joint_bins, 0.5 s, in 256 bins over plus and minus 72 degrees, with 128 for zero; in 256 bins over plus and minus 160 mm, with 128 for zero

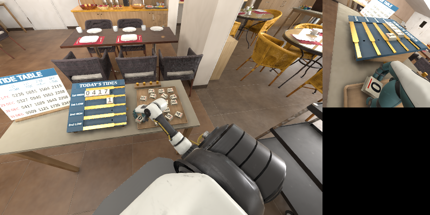R joints 4 13 108 33 -68 -16, 471 -218 27, 8 17 -98, 92 36 13, 50, tips 15 14 125, 24 79 125, 6 79 125, -10 40 66, -21 39 59. Torso joints 359. Base. Head -40 50. Camera 64 -53 674, 47 -41 -78, -64 -77 2

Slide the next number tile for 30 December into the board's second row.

128 128 128 128 128 128 101 128 133 128 128 123 128 128 123 128 128 128 128 128 128 128 128 128 128 128 128 128
